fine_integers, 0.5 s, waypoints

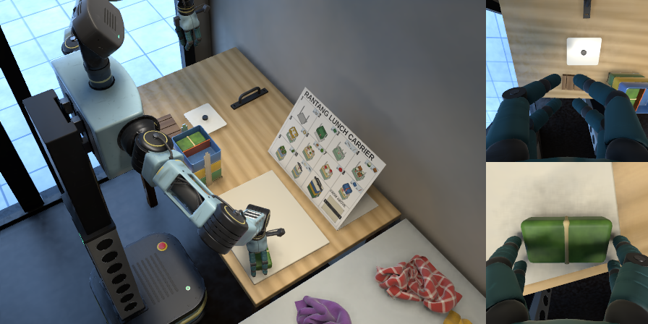R 287 -402 835, 0 0 -100, -37 -93 0, 112, tips 19 -65 131, 19 65 131, -19 65 131, -19 -66 131. L 465 303 1146, 0 0 -100, 2 -100 0, 14, tips 19 15 131, 19 -15 131, -19 -15 131, -19 15 131. Base. Camera -182 -1055 2312, 34 53 -78, 84 -54 0
28702,-40234,83502,-30845,5870,25,11170,1891,-6472,13131,1857,6540,13117,-1857,6535,13145,-1857,-6555,13150,46463,30302,114650,-31388,-258,-11,1407,1857,1511,13116,1857,-1516,13096,-1857,-1526,13116,-1857,1542,13118,0,0,0

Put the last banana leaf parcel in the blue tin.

28687,-40216,83460,-30849,5872,7,9141,1890,-5518,13146,1857,5497,13136,-1857,5435,13145,-1857,-5456,13150,46457,30299,114653,-31390,-257,-8,1404,1857,1506,13118,1857,-1524,13091,-1857,-1532,13112,-1857,1550,13114,3,4,1
